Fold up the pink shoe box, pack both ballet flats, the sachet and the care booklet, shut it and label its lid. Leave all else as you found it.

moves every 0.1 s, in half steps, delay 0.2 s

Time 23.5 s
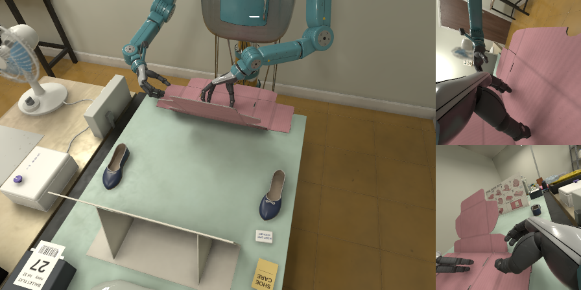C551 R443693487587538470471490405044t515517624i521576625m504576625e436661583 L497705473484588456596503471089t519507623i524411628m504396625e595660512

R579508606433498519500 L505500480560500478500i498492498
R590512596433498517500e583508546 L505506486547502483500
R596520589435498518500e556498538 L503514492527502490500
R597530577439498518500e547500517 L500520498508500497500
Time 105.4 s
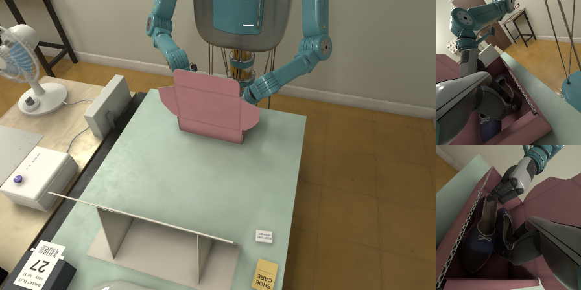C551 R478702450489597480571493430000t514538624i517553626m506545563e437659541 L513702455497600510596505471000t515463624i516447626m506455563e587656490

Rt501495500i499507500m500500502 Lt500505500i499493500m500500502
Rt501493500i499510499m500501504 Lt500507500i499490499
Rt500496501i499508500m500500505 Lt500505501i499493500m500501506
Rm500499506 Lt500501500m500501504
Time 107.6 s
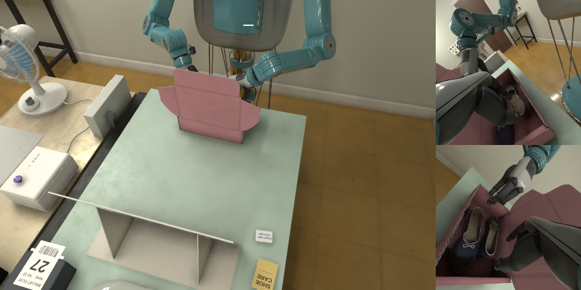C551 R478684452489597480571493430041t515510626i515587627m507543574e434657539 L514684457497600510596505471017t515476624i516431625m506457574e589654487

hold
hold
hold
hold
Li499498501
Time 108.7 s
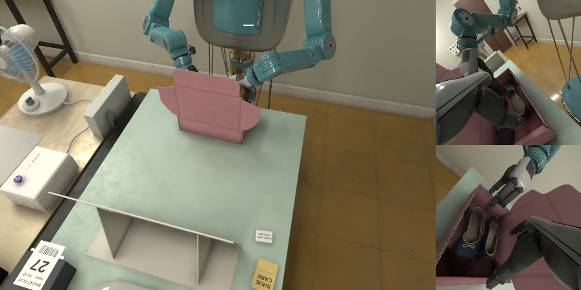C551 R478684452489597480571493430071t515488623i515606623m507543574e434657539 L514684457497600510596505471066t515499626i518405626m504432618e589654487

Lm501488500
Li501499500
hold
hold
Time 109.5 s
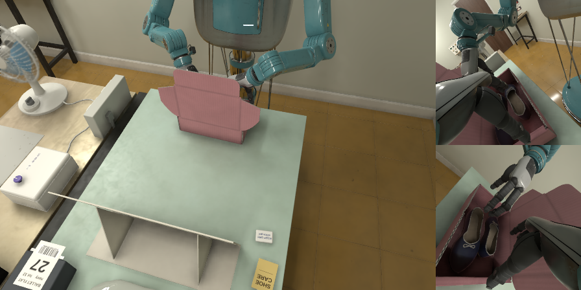C551 R478683452490598482570494429065t515491624i515599625m507543574e434657538 L514682457497600508597505477096t515510624i521399625m504397626e591654488

R511480515508508495500t500511494i501488484 L534484476496470498500t500498500i499500500m500501500
R517484517511510493500t500511486i501491488 L536488470496470498500t500494501i500503500m500503500
R517490519511510493500t501510484i501497494 L536492470496470498500t500497500m500504500
R517494519508508495500t501508491i500502500 L536496472496470498500t500496500i500503500
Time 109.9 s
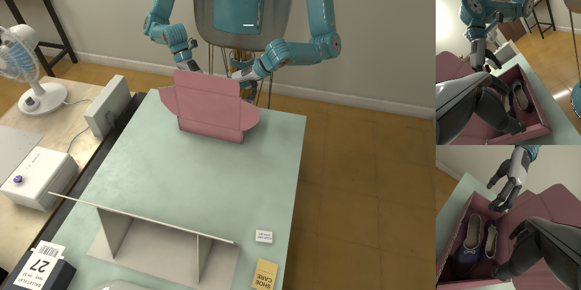C551 R479679454493599487566495425042t515505623i515581614m507543574e435657537 L519678454497600505600503496074t515497624i521410626m505408625e596654490

R517496517508508495500t499503499i500497499m500500499 L532496474496470498500t500501500i500499500m499500500
R515496515508508495500t500501498i500498499m499500500 L528496476496470498500t500496500i500503500m500502500
R513496513510508495500t500499499i500501500 L521496481496470498500t500499500i500500499m500501500
R511498511508508495500t500503497i500499499m500500499 L519498485496472498500t500496500i500502500m500502500
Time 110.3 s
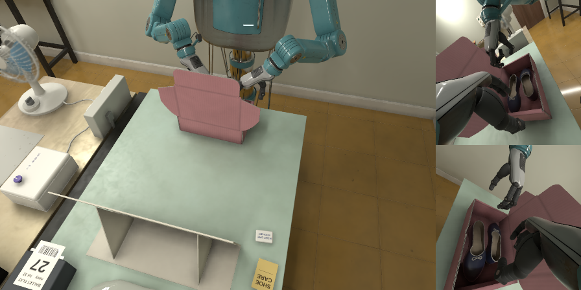C551 R483677458497600494561497420029t516516609i516577608m507543574e437658537 L526677448498600502598502518068t515494625i521412626m504411625e601654492

R508498507t500500499i500499500m500500501 L513498491498482498500t500501500i500499500
R504500504502502498500t500501500i501497499m501500500
Rt500500499i500501500m500500501
hold
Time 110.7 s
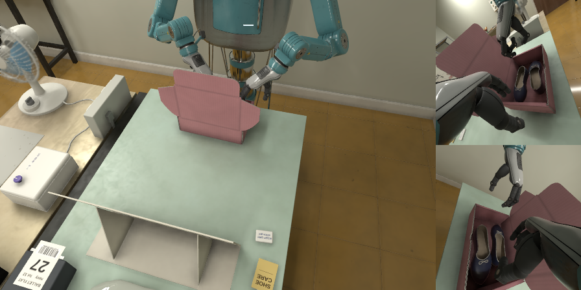C551 R485677461500600499556500417027t516518607i516575607m506543573e439658537 L530676445499600500593501536064t515492625i521413625m504412625e604655494

hold
B500502499
B499507498
B499516496
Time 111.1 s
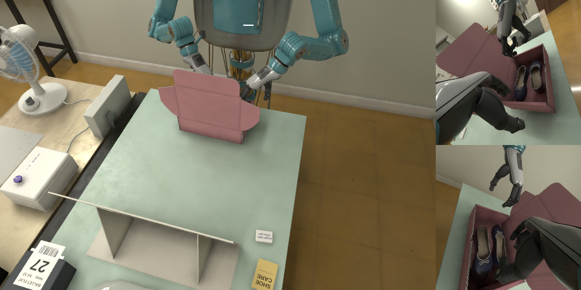C551 R485677461500600500556500417027t516518606i516576607m506543574e439658537 L530676445499600500593501536066t515493625i521413625m504412625e604655494

B499525494
R502500498 B498533491
B498539489
B498546488
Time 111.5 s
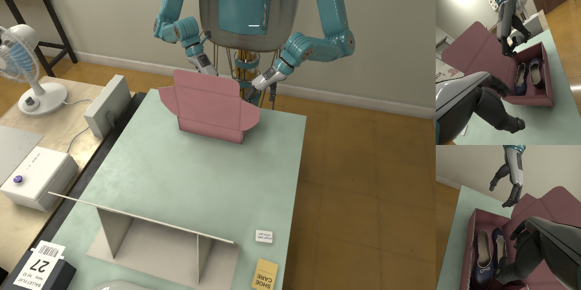C551 R493677459500600500555500416027t516518606i516576607m506543574e449658536 L538676442499600500594501534066t515493625i521413625m504412625e612655491

B498552486
B497558485
B497562484
B497566483
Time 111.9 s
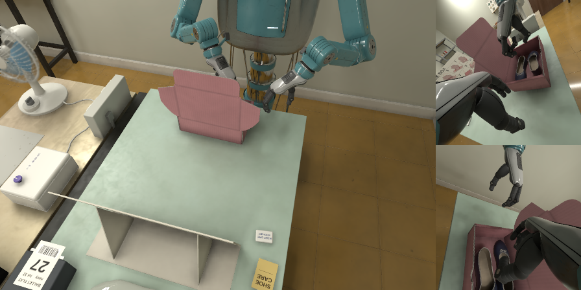C551 R508677456500600500552500414027t516518606i516576607m506543574e463658534 L552676437499600500595501531066t515493625i521413625m504412625e625655484

B497568481
B497569481
B497570481
B497570481
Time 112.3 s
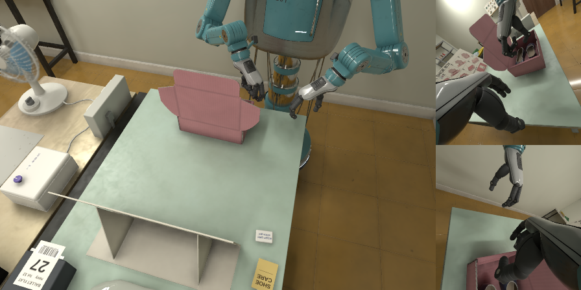C551 R530677450500600500547500412027t516518606i516576607m506543574e489658531 L573676429499600500597501525066t515493625i521413625m504412625e649655472

B497569482
B497566483
R500500500 B498562483
L498500500 B498558484
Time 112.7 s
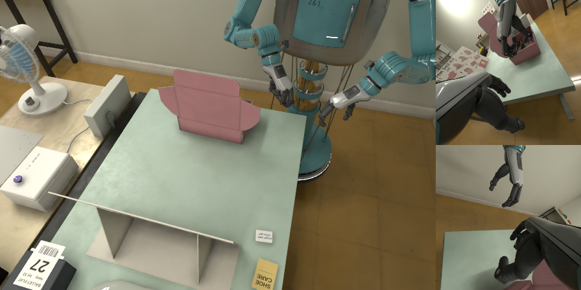C551 R554677442500600500542500409027t516518606i516576607m506543574e517658525 L595676418499600500598501520066t515493625i521413625m504412625e673655457

B498553486
B498547488
B498540489
B498533491
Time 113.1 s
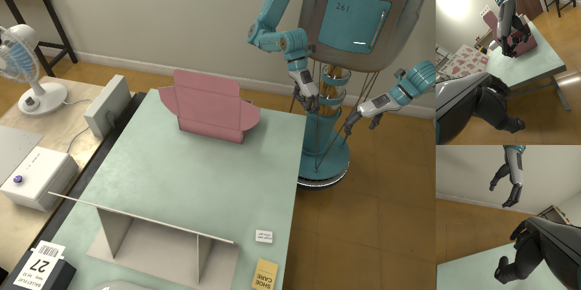C551 R574677433500600500537500407027t516518606i516576607m506543574e545658517 L614676408499600500599501515066t515493625i521413625m504412625e696655441

B498526493
B499518495
B500509497
B501504498
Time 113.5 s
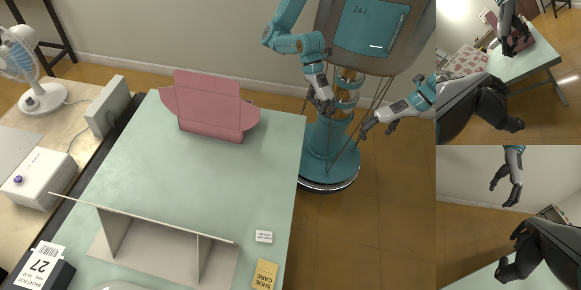C551 R583677429500600500535500406027t516518606i516576607m506543574e555658514 L622676403499600500599501513066t515493625i521413625m504412625e705655434

B506505496
B513510490
B520516484
B527522479
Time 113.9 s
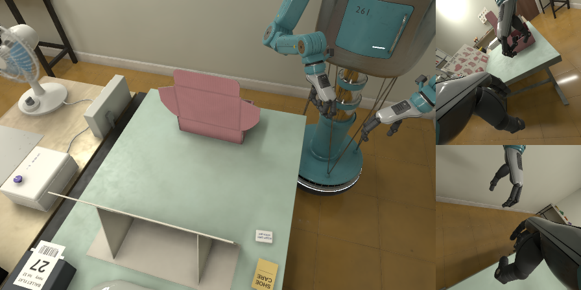C551 R582676427500600500534500406027t516518606i516576607m506543574e556658512 L621676401499600500599501511066t515493625i521413625m504412625e705655430

B533527475
B538532471
B543535467
B547537463
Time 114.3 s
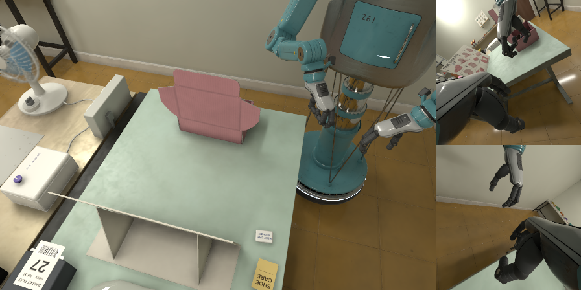C551 R578676417500600500528500404027t516518606i516576607m506543574e558658505 L616676387499600500600501505066t515493625i521413625m504412625e702655415

B550539461
B552542459
B554543458
B555543458
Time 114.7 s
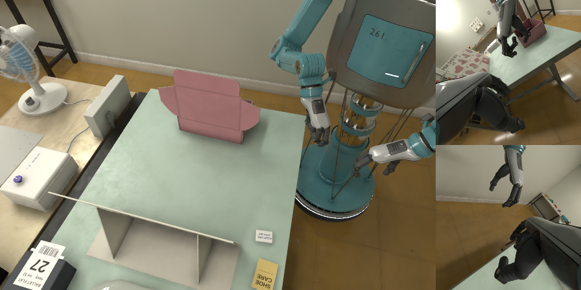C551 R570677398500600500517500401027t516518606i516576607m506543574e560658489 L604676365499600500600501493066t515493625i521413625m504412625e693655384

B554542458
B553541459
B551540461
B548538464
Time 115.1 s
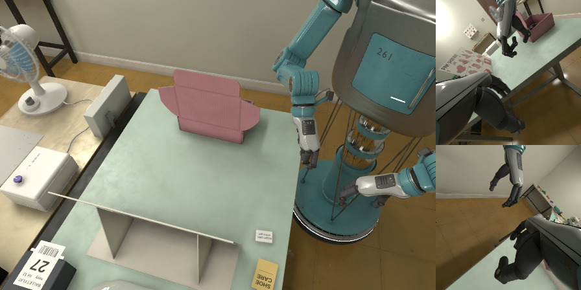C551 R559677379500600500504500400027t516518606i516576607m506543574e560658470 L588677341499600500598501481066t515493625i521413625m504412625e679655349

B543535466
B538531470
B533527474
B528522478
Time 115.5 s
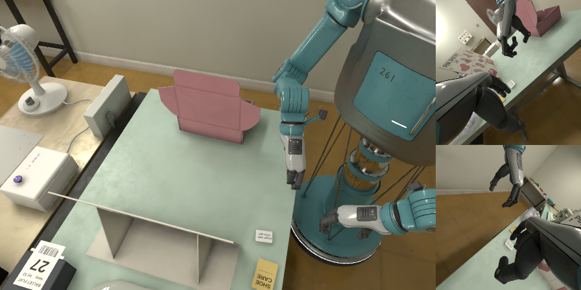C551 R547677363500600500493500400027t516518606i516576607m506543574e558658453 L572677323500600500595501470066t515493625i521413625m504412625e663655319

B521517483
B514512489
B507506494
hold
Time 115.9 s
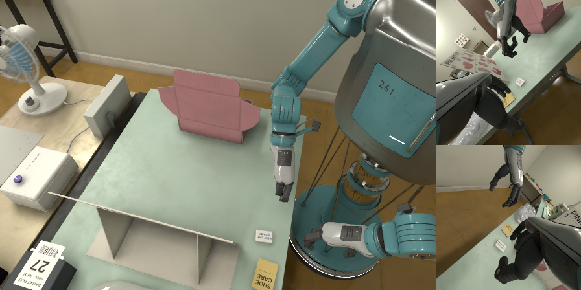C551 R539677355500600500486500401027t516518606i516576607m506543574e556658442 L562677313500600501593501464066t515493625i521413625m504412625e650655301

hold
hold
hold
hold
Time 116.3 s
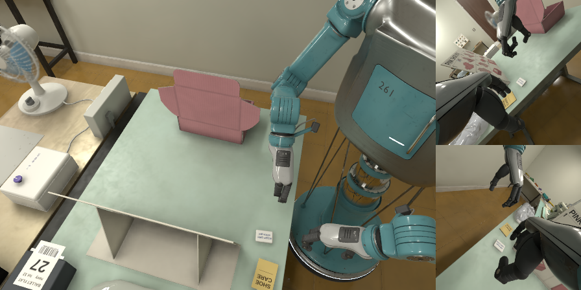C551 R539677355500600500486500401027t516518606i516576607m506543574e556658442 L562676313499600500593501464066t515493625i521413625m504412625e649655300

hold
hold
R495510488 L480510495
R488522475 L457520491
R480532465500498500500 L437530488
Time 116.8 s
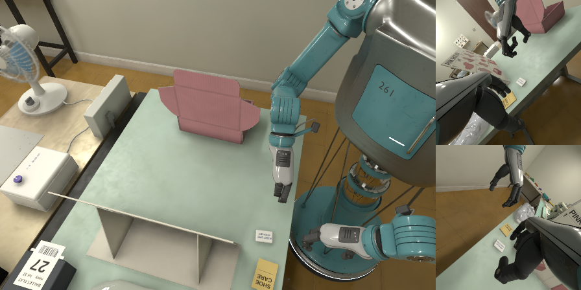C551 R539677355500600500486500401027t516518606i516576607m506543574e556658442 L562676313499600500593501464066t515493625i521413625m504412625e649655300

R479538460 L429534485500498500500
R479540456e484486475 L425536483
R479540454e471476478 L425536483
R477538458e471474478 L425536483
